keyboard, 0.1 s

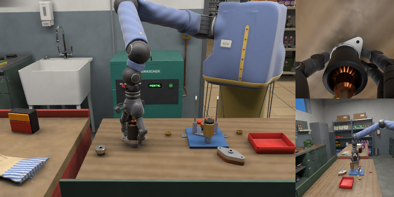R -66 538 1007, 0 100 0, -54 0 84, 65, tips 0 -45 176, 15 45 178, -15 41 178. Base. Camera 578, -1 34 94, 100 2 0

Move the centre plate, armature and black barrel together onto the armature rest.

> d1 r2 z9 thumb 0 -3 0 index 0 3 0 middle 0 6 0
